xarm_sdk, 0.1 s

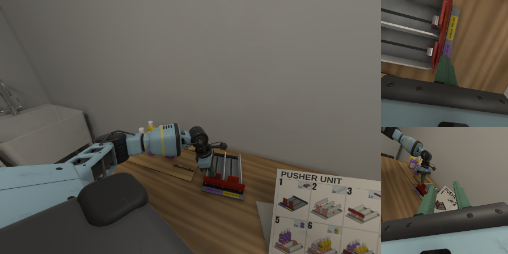R 375 -177 1178, 41 91 1, 65 -30 70, 36. L 515 268 918, 17 -32 -93, -89 -45 0, 0. Base. Head 41 31. Camera 122 60 1432, 64 56 -52, 66 -75 0
right.set_servo_cartesian([375.4, -176.6, 1178.3, 89.1, -45.7, 156.1])
right.set_gripper_position(278)
left.set_servo_cartesian([514.8, 267.8, 918.2, -179.7, -21.3, -63.1])
left.set_gripper_position(0)
base.move(0.0, 0.0, 0.0)
head.move(41.4, 31.3)

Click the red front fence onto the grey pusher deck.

right.set_servo_cartesian([375.7, -176.9, 1177.4, 89.0, -45.7, 156.1])
left.set_servo_cartesian([503.6, 302.7, 913.7, -180.0, -14.1, -63.0])
